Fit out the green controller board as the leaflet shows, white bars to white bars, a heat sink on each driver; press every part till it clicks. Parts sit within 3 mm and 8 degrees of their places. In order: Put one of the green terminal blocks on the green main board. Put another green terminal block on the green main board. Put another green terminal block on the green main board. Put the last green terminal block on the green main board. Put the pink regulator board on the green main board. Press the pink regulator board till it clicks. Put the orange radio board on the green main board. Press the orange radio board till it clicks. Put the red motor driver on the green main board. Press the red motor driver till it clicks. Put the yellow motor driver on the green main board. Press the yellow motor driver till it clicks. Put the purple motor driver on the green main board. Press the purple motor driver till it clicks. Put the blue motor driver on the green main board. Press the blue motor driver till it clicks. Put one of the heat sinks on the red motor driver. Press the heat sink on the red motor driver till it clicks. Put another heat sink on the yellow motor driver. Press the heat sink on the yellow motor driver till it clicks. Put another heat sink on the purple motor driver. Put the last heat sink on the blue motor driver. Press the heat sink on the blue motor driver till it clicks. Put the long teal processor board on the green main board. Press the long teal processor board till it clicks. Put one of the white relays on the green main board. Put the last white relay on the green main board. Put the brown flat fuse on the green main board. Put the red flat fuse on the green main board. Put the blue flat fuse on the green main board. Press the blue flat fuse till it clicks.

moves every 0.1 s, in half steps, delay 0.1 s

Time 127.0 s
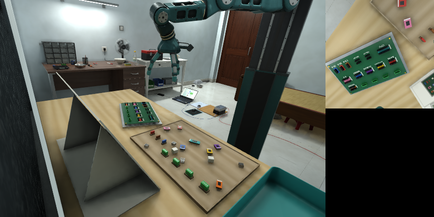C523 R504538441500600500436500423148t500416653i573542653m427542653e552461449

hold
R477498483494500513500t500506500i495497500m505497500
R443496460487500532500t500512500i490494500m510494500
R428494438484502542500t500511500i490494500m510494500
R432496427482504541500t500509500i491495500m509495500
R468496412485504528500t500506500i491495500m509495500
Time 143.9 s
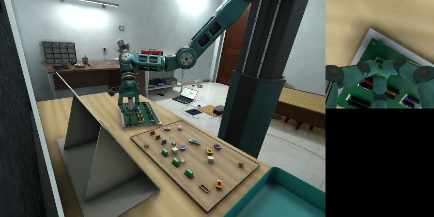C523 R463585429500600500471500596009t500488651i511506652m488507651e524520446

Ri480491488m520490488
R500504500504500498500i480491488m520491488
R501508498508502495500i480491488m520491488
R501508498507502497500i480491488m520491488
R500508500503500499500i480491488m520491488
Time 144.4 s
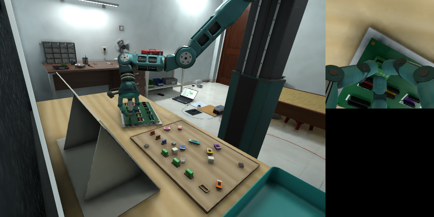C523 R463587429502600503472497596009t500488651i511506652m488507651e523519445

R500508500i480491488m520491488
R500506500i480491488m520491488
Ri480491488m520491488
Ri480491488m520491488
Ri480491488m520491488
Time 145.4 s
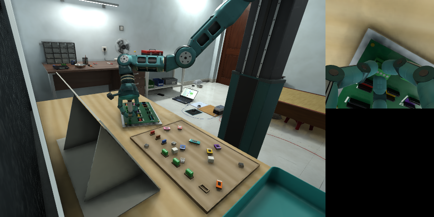C523 R463588429502600504471497596008t500488651i511506651m488507651e522519445

R500508500i472486479m527486480
R502510501i472486480m527486480
R502514501i473487480m527487480
R502520501i473487479m527487480
R502522501i472487480m527487481
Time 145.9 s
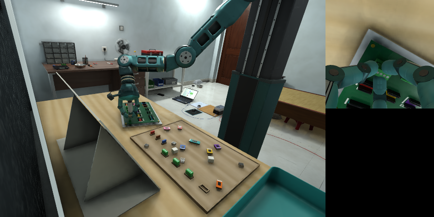C523 R463589429502600504471497596008t500489651i510506651m488507651e522519445

R502520501i473487480m527487481
Ri473487481m527487481
R502508501i473487480m527487481
R502504501t500518490i473487480m527487481
R502504501i473487480m527487481
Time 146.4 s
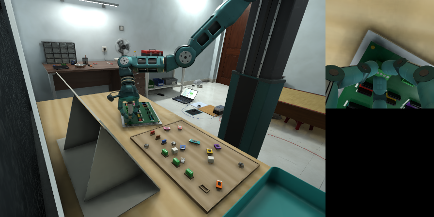C523 R463590429502600504471497596008t500489651i510506651m488507651e522518444

Ri473487480m527487481
Ri473487481m527487481
R502504501i472487481m527487481
Rt500514492i478490486m521490486
Rt500505498i492496496m508496496
Rt500499500i500500499m499500500
Rt500499500i501500500
Rt500498500i501501500m499501500
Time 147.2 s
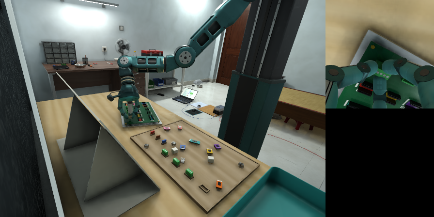C523 R463590429502600504471497596010t500488651i512507651m487507651e522519445

Rt500498500i501501500m499501500
Rt500494500i504502500m496502500
Rt500494500i506503500m495503500
Rt500495501i505503501m496502501
Rt500497501
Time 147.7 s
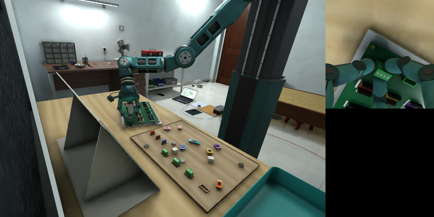C523 R464590429502600504471497596021t500481651i516509651m483510651e522519445

hold
hold
R500474500
R505448492
R529446461500496500500
R554462428497490501500
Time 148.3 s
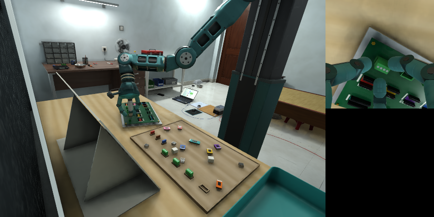C523 R464585429502600504471497596026t500479652i519511652m481511652e524520444

R574480405497486501500
R581492393497486501500
R584500388497484501500
R585502390496484500500
R584502392496486500500
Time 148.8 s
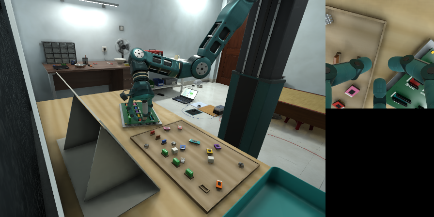C523 R482579404500600502460498592026t500479652i519511652m481511652e539528436

R582500391497486501500
R582500391497486501500
R582500391498486499500
R582500391498484499500
R580502390498484499500
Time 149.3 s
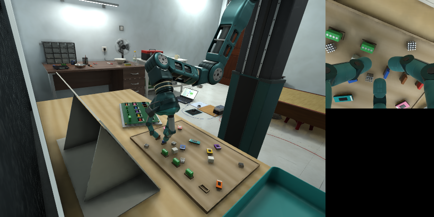C523 R505580376500600501448499586026t500479652i519511652m481511652e550531427

R576510397498486499500
R569520409498488499500
R549532436498492499500
R527540465498496499500
R508528486497498501500
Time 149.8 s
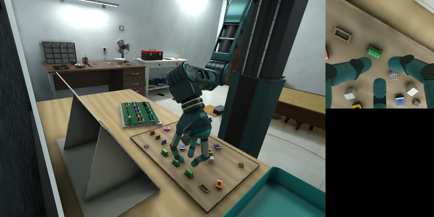C523 R524584351500600501439499579026t500479652i519511652m481511652e553529417

hold
hold
hold
R498504499
R497510498
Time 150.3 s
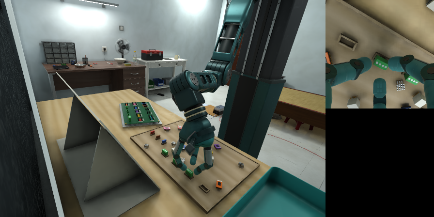C523 R525587349500600500438500578026t500479652i519511652m481511652e554529416

R498516499
R499518502
R499516502
R500512500
hold
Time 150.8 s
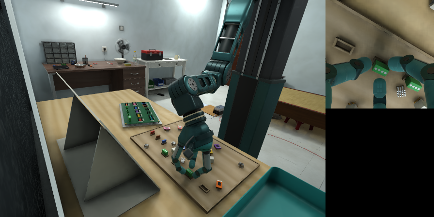C523 R524591349500600500438500578026t500479652i519511652m481511652e553529416

hold
hold
Rt500502500i498499500m502499500
Rt500505500i496498500m504498500
hold
Rt500505500i496498500m504498500
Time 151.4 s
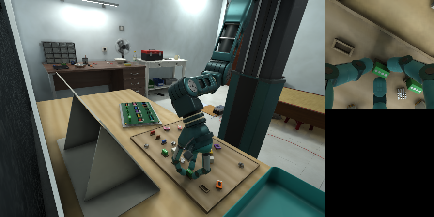C523 R524592349500600500438500578021t500482652i517510652m483510652e553529416

Rt500505500i496498500m504498500
Rt500505500i496498500m504498500
Rt500499500i496497500m504498500
Rt500503498i497498498m503498498
Rt500509495i490494493m511494493
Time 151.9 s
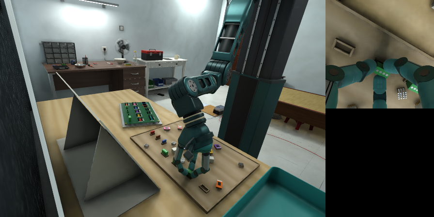C523 R524592349500600500438500578013t500485653i513507653m487508653e553529416

Rt500515493i483490489m518490489
Rt500511495i487492492m514492492
hold
hold
hold
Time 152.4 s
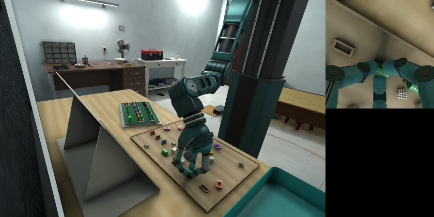C523 R524592349500600500438500578009t500488652i512507652m488507652e553529416

hold
R499500502
hold
hold
R499492502
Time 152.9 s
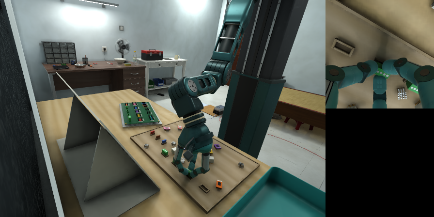C523 R524592349500600500438500578009t500488652i511507652m488507652e553529416

R499482502
R496464502
R493448512501502498500
R472444541501506498500
R450454573500508500500t500511495i486492492m514491492
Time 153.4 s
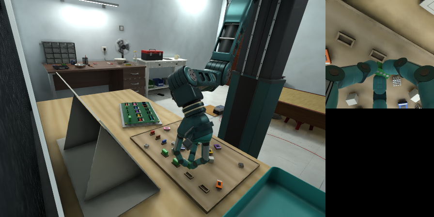C523 R523583351500600500439500579009t500488652i511507652m488507652e553529416

R432472597500510500500t500512494i484491491m516490490
R427490610501512498500t500514493i483490489m518489488
R422498614501514498500t500514492i482489488m519489487
R422500614502514501500
R423500612502514501500m519489488
